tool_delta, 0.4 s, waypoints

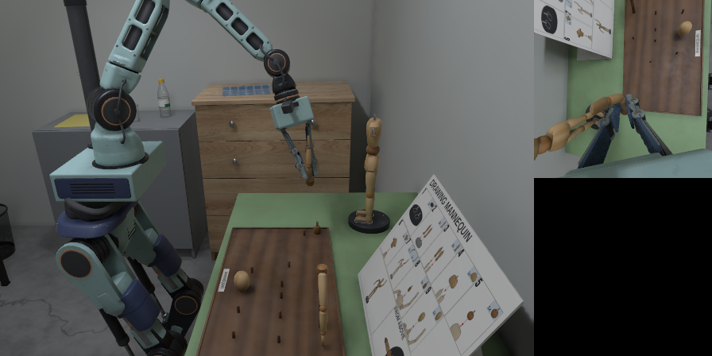R 90 418 1047, 25 93 -28, -96 20 -21, 14. Base. Camera 630, -2 38 92, 100 4 0

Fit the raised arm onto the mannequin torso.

R546381396496504509486
